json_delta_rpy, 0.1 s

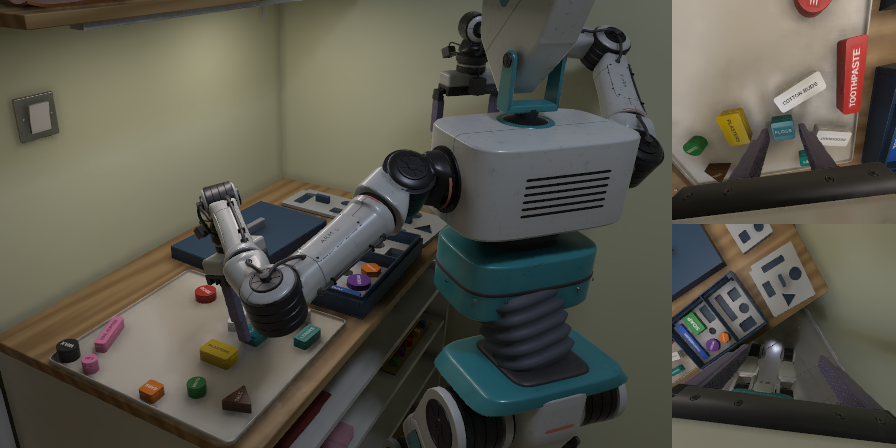R 367 -61 1094, 0 0 -100, 0 -100 0, 128. L 161 484 834, -20 -17 -97, 63 -77 0, 54. Base. Camera -824 678 1523, 85 -31 -42, -33 -94 2

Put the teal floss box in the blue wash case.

{"left": {"grip": 0.28}}
